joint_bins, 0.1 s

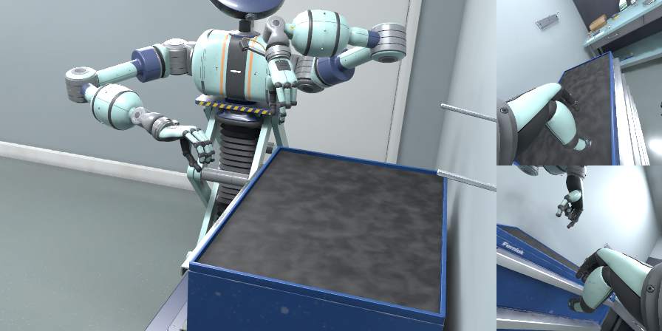R joints 80 38 -90 105 -130 6 -149, 564 62 170, 29 64 -71, 31 64 70, 41, tips 15 19 124, 21 74 125, 4 75 125, -12 75 121. L joints 131 48 -104 119 80 -99 96, 502 234 309, 6 5 -100, -84 -53 -8, 37, tips 15 -11 124, 15 -83 125, 6 -44 74, -10 -40 66. Torso joints 322. Camera 1979 574 779, -89 -25 -38, -29 96 6

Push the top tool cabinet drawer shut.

done
